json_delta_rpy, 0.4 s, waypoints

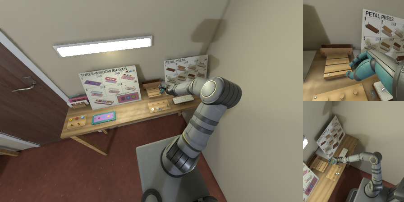R 545 -86 940, 31 45 -84, 80 -60 -2, 17, tips 13 25 104, 18 54 106, 3 54 105. Base. Camera 12 138 1543, 59 -16 -79, -26 -96 0

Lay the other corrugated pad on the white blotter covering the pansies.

{"arm": {"position": {"x": 69.3, "y": 26.1, "z": 0.9}, "rotation": {"roll": -21.2, "pitch": 1.5, "yaw": 19.1}, "grip": 0.22, "thumb": {"thumb_x": 0.0, "thumb_y": 0.1, "thumb_z": 0.0}, "index": {"index_x": 0.0, "index_y": 0.1, "index_z": 0.2}, "middle": {"middle_x": 0.0, "middle_y": 0.1, "middle_z": 0.0}}, "base": {"forward": 0.0, "left": -0.1, "turn_left": 0.0}}
